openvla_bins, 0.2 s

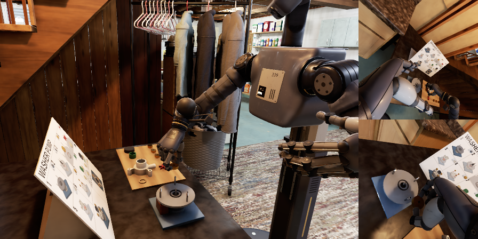R -21 170 803, -3 96 29, -52 23 -82, 15, tips 17 25 107, 17 66 108, 6 44 63, -10 41 57, -21 40 52. L 231 23 423, -50 -16 85, 77 -52 36, 96, tips 15 12 123, 21 -106 124, 4 -106 125, -13 -107 122, -28 -104 102. Base. Camera 1281, 3 -96 -29

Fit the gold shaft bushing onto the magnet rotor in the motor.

132 134 96 128 128 128 0 128 128 128 128 128 128 128 128 128 128 128 128 128 128 128 128 128 128 128 128 128 255 128 128 128 128 128 128 128 128 128 128 128 128 128 128 128 128 128 128
